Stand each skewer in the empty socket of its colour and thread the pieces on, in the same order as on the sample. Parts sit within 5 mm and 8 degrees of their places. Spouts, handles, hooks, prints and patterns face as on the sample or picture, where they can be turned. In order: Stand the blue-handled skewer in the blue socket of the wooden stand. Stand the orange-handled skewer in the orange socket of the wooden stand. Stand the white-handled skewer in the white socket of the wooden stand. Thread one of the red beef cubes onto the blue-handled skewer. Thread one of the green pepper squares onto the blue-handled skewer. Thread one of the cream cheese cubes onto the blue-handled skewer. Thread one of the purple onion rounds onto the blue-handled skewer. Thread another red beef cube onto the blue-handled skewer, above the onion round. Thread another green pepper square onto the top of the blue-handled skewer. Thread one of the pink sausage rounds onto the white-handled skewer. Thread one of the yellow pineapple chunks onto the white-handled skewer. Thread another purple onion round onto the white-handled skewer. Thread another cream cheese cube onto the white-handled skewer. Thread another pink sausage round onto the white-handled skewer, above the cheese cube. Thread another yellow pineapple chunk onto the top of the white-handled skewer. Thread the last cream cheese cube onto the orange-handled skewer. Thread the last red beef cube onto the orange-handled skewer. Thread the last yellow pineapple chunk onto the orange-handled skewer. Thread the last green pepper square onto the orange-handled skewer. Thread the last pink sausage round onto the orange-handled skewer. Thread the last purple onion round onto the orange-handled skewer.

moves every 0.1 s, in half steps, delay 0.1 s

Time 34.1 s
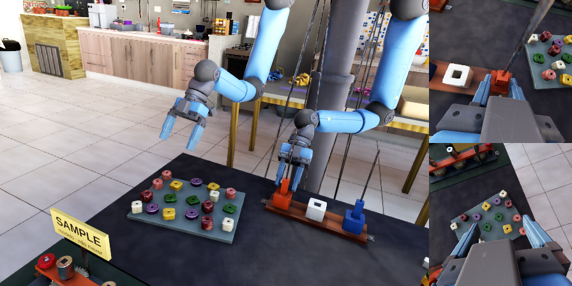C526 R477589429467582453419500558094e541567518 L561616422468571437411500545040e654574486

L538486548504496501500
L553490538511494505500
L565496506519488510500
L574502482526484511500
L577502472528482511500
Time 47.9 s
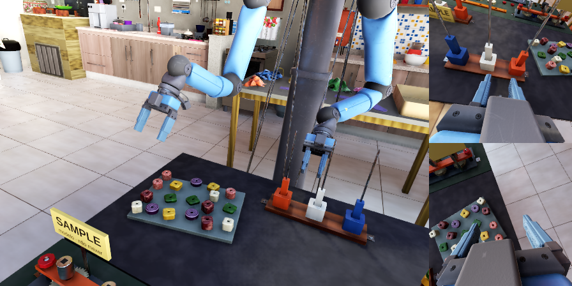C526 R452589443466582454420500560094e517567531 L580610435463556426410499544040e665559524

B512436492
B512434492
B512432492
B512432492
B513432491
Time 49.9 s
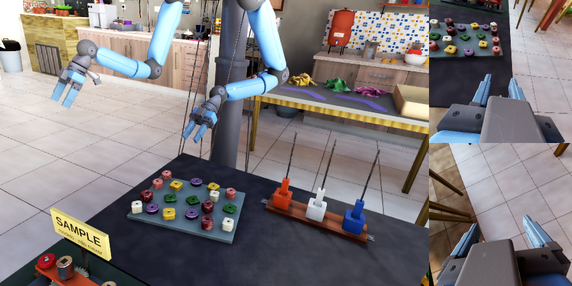C526 R356589503462582457425500566094e428567585 L483610484457556429414499551040e576559565

hold
hold
hold
hold
L496502484502500500500
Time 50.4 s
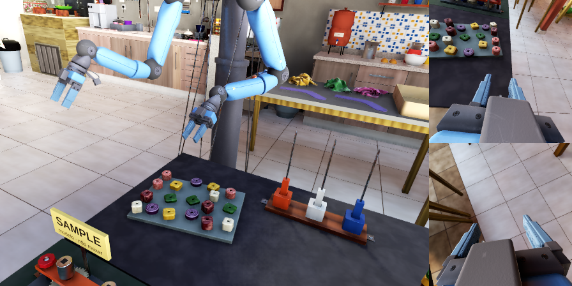C526 R356589503462582457425500566094e428567585 L483610484457556429414499552040e576559565

L487504465504500498500
L478504440505500495500
L471506419507498495500
L468508405509498495500
L467508401509500495500
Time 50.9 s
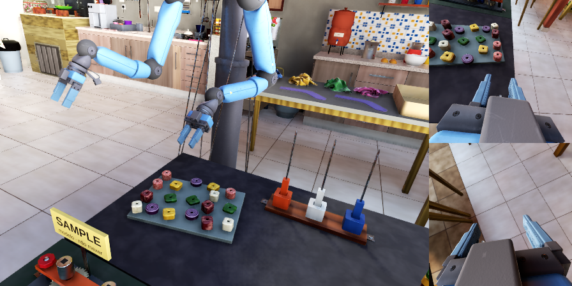C526 R356589503462582457425500566094e428567585 L479611472459560431414499551040e561565566

L467508401509500495500
L467508403509498495500
L468506405509498495500
L466506406509500493500
L465508404509500493500
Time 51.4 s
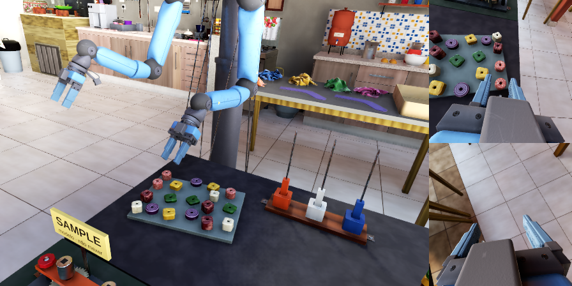C526 R356589503462582457425500566094e428567585 L469613445463568436413499550040e538573547

L467508403509498495500
L470506405509498495500
L473506413509498495500
L478504436507498495500
L485502460
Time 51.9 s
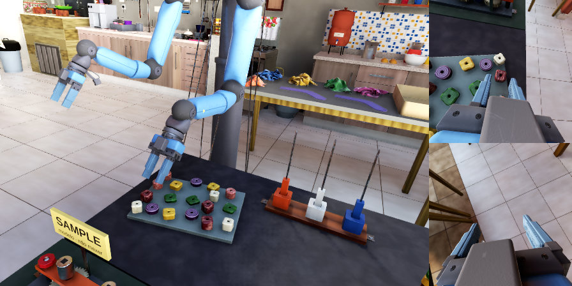C526 R356589502462582457425500566094e428567585 L460616418467575443413500549040e521571521

L493500481
L499498494500500500500
hold
hold
hold
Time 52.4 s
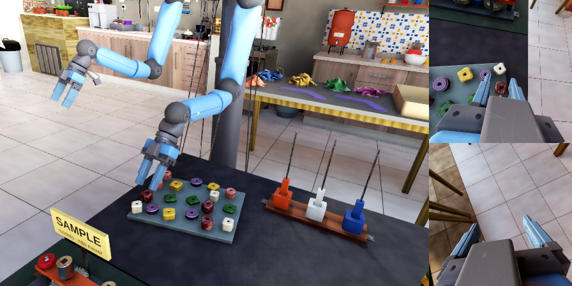C526 R356589503462582457425500566094e428567585 L458616413469576444413500549040e517569514

hold
L498500502
hold
hold
hold
L495510505
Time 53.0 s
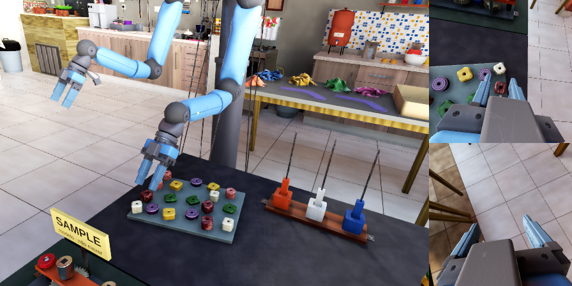C526 R356589503462582457425500566094e428567585 L458616413469576444413500549040e517569515

L491524509
L495536507
L499542504
L500536502
L500526500
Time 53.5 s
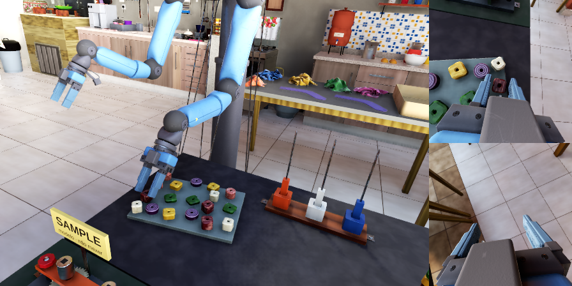C526 R356589503462582457425500566094e428567585 L456625414469577444413500549040e517569515

L500512500
hold
hold
L500498500500500500487
hold
hold
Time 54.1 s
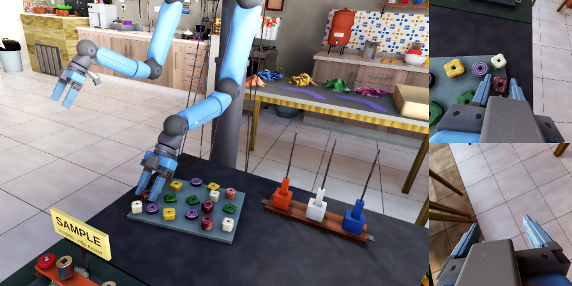C526 R356589503462582457425500566094e428567585 L456627414469576444413500549040e517569514

L500500500
hold
L500500500500500500497
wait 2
L500482500
L502462500
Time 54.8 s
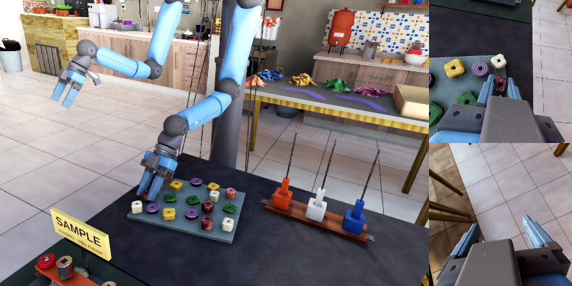C526 R356589503462582457425500566094e428567585 L456627414469577444413500549029e517569514

L514438498
L534424498
L560428494500498500500
L581442490
L593454488
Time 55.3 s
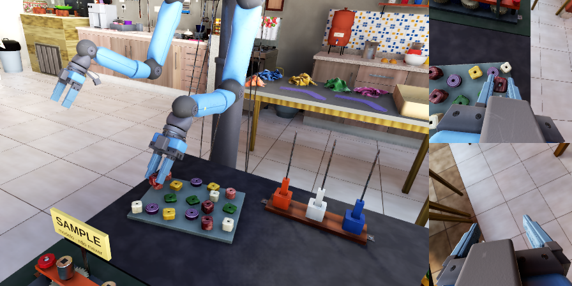C526 R356589503462582457425500566094e428567585 L466610413469576444412500548029e520570517

L597458488
L597460488
L597460488
L597460490500498500500
L595460490
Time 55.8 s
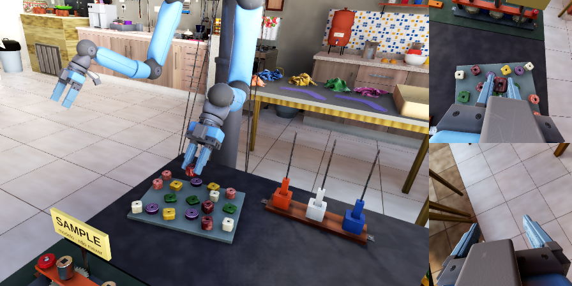C526 R356589503462582457425500566094e428567585 L493598410469576444412500548029e527571519

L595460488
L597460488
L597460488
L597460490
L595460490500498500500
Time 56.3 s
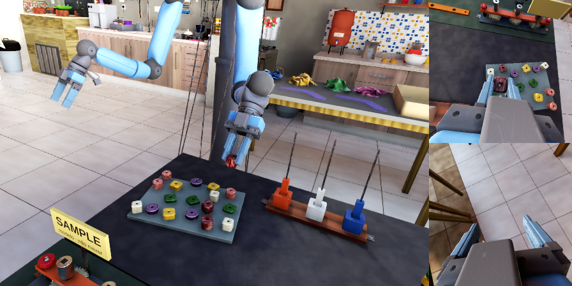C526 R356589503462582457425500566094e428567585 L519587406469576443412500548029e533571515

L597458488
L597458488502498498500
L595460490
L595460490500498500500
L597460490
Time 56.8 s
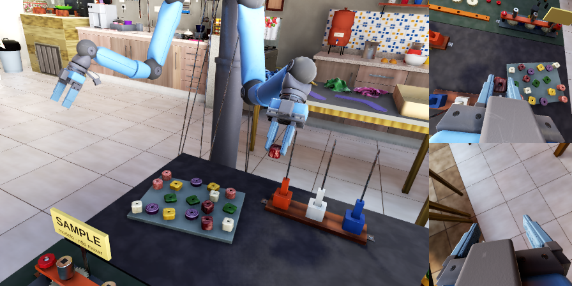C526 R356589503462582457425500566094e428567585 L546576403470577443411500547029e542567506

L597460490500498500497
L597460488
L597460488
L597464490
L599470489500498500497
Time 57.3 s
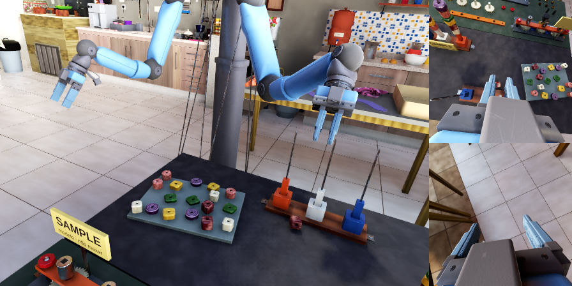C526 R356589503462582457425500566094e428567585 L573565399470577443411500546023e555559496

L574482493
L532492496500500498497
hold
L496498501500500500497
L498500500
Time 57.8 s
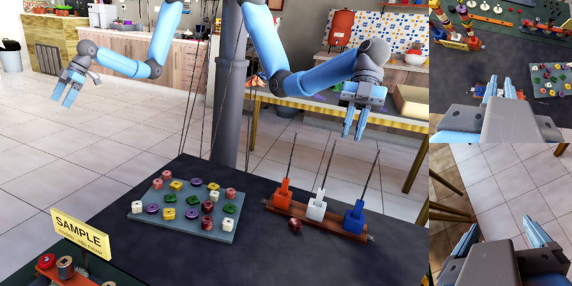C526 R356589503462582457425500566094e428567585 L585562398471577443411500546014e564553491

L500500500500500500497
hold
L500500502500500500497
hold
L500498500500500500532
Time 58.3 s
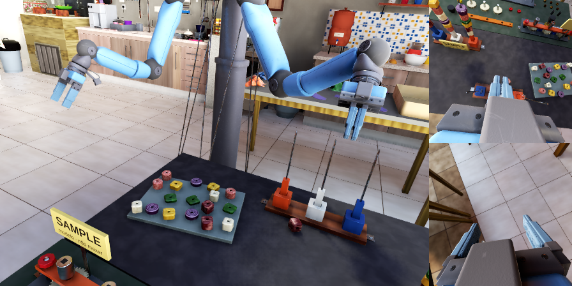C526 R356589503462582457425500566094e428567585 L585562398470577443411499546006e564553491

L498500498504496501500
L494504497508490503500
L491510493513482506500
L489512491517474508500
L485514490519470508500
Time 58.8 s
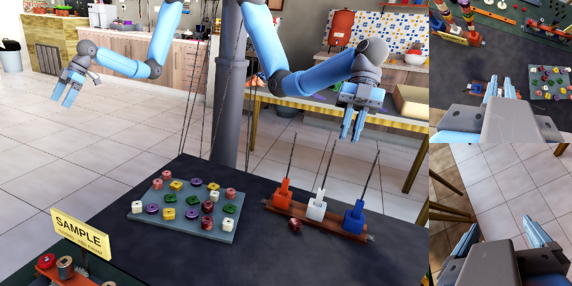C526 R356589503462582457425500566094e428567585 L583564397473580446407493536023e563553490

L483514490519470506500
L485514492519468506500
L485512492517468506500
L485512490517468506500
L487514490517466504500
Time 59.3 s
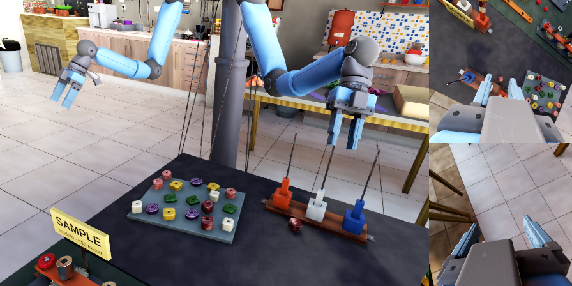C526 R356589503462582457425500566094e428567585 L579567394483587454401484505038e558552486

L485514490517466504500
L485512490515466504500
L485512492514466502500
L485512492512466500500
L485512490512466500500
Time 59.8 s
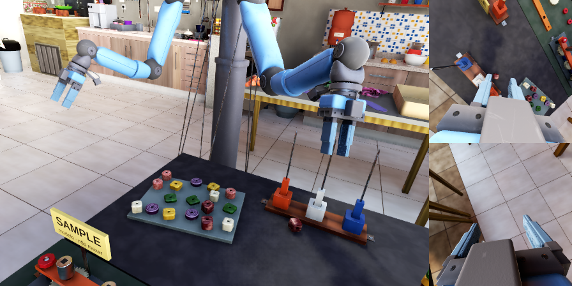C526 R356589503462582457425500566094e428567585 L575571392494593464406483470038e554550482

L485512490512466500500
L485512492512464500500
L485512492510464499500
L485512492508466499500
L487514494508464497500
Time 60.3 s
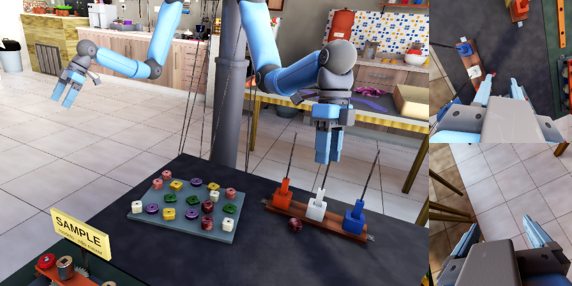C526 R356589503462582457425500566094e428567585 L570575389505597474422488439038e549547477

L489518495508464497500
L490520499508464497500
L491522505507464495500
L493526509505464493500
L495530511505464493500
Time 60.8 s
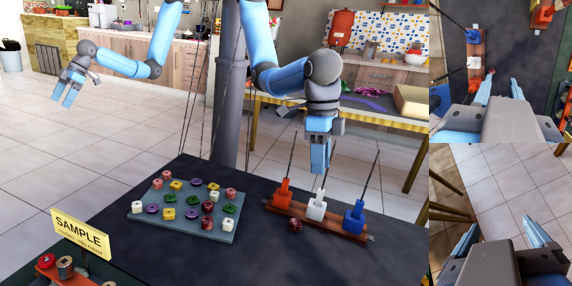C526 R356589503462582457425500566094e428567585 L568580389516598485447495415038e545544474

L496530513505464493500
L496530513503464492500
L496532515503464492500
L498530514501464492500
L496530513501466490500
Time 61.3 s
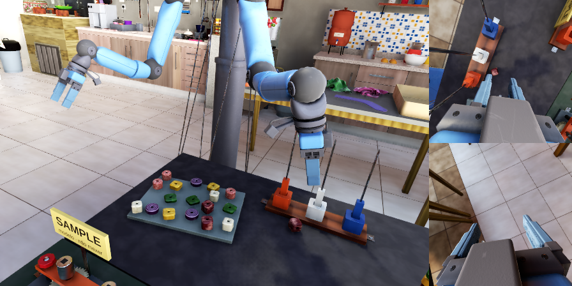C526 R356589503462582457425500566094e428567585 L567589392526596496479501402038e541545473

L496530513500466488500
L496530513500464488500
L496528513498466488500
L498526512498470488500
L497520510499476490500
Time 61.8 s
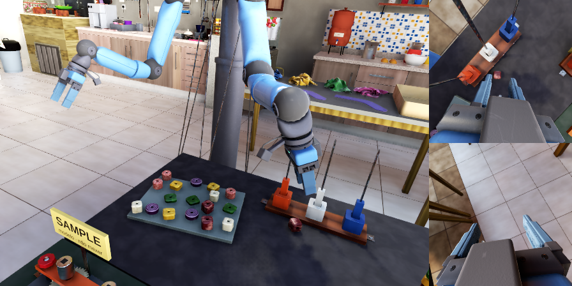C526 R356589503462582457425500566094e428567585 L565598396537593506512501401038e538544472

L499512506499484494500
L498506502
L500502502500498498500
hold
L500498500
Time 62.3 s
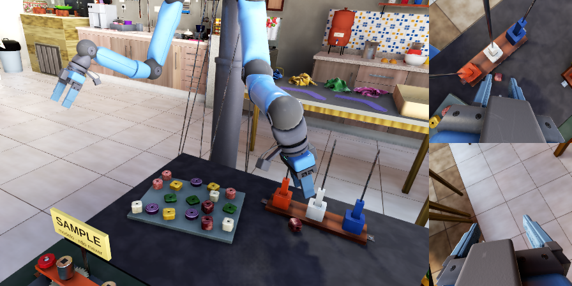C526 R356589503462582457425500566094e428567585 L565600397540591509522500402038e537543471

hold
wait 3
L502498500
hold
hold
hold
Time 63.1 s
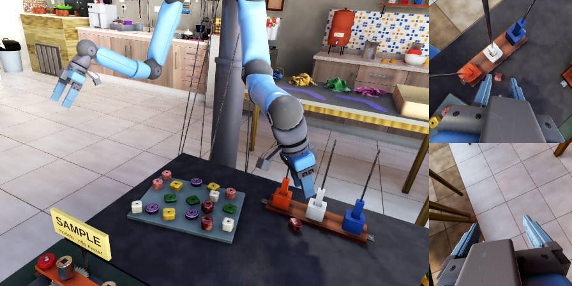C526 R356589503462582457425500566094e428567585 L565600397540591509522500402038e537543471

hold
hold
B500499500
hold
hold
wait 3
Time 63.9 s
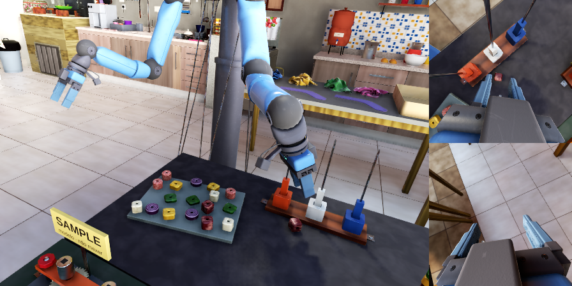C526 R356589503462582457425500566094e428567585 L565600397540591509522500402038e536543471

R500504500 L500504500
R500516500e500516500 L500516500e500516500
R500532502e500534500 L500530500e500534500
R500544500e500544500 L500544502e500544500
R500552500e502544502 L500552500e500542500
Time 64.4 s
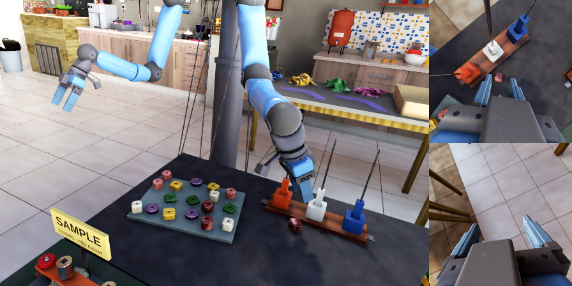C526 R356594503462582457425500566094e428570585 L565605397540591509522500402038e536546471

R500548500e502542502 L500550500e500540500
R500540500e500540500 L500540500e500540500
R500538500e500540500 L500536500e500540500
R500536502e500540500 L500534500e500542500
R500526500e498538496 L500526500e500540502
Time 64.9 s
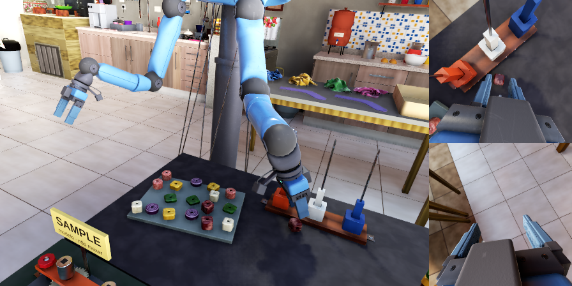C526 R356607503462582457425500566094e428582585 L565618397540591509522500402038e536557471

R500510500
hold
hold
hold
hold
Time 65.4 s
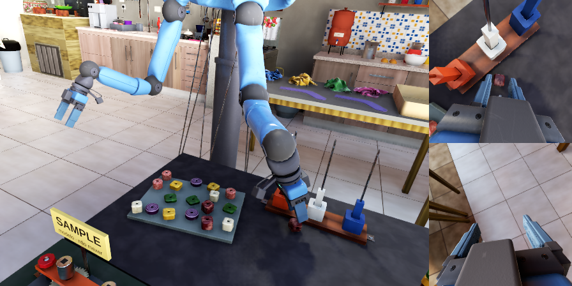C526 R356609503462582457425500566094e428587585 L565620397540591509522500402038e536562471

L502516502
L504530501
L502542502500500502500
L500544500
L500536502
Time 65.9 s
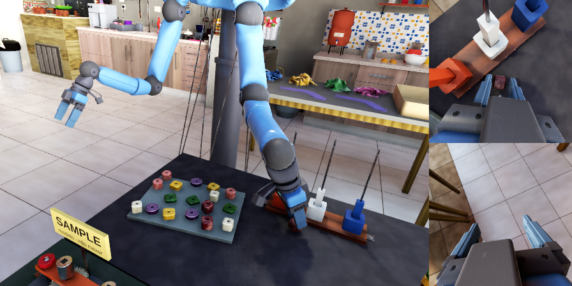C526 R356609503462582457425500566094e428587585 L566627397540591509522501402038e537562471

L500524500
L500512500
hold
L500500500
L500500500500500500487
hold
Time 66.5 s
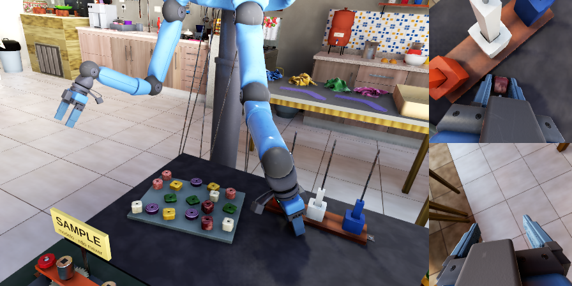C526 R356609503462582457425500566094e428587585 L566632397539591509522500402038e537561470

hold
hold
L500498500500500500496
hold
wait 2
R500496500 L500496500
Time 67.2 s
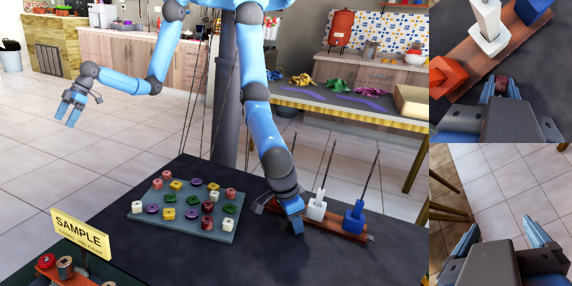C526 R356609503462582457425500566094e428587585 L566632397540591509522500402027e537561470

R500484500e500484500 L500484500e500486502
R500466500e500466500 L500468502e500468502
R500452500e500456500 L500452502e500458502
R500446502e498456498 L500446502e501460504
R500450502e498458498 L500450500e500460502
